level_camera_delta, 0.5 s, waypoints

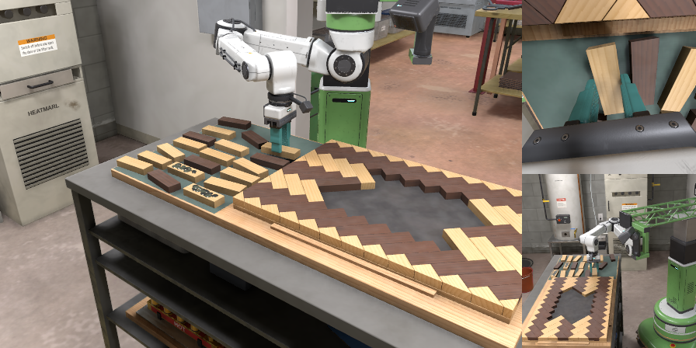R 45 553 1269, 0 100 -1, -52 0 -85, 34. Base. Camera 618, -1 45 89, 100 2 0

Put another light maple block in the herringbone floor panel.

R522459440501523500491 B500500500
